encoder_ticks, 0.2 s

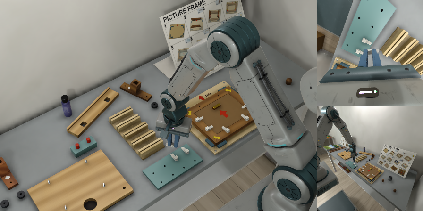R joints -11 37 0 120 0 23 63, 482 79 71, 0 0 -100, 79 62 0, 11. Torso joints 516. Base. Camera -223 643 1224, 55 -40 -73, -58 -81 0
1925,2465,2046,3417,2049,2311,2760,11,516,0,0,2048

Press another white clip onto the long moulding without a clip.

2001,2470,2094,3399,1981,2325,2602,0,516,0,0,2048
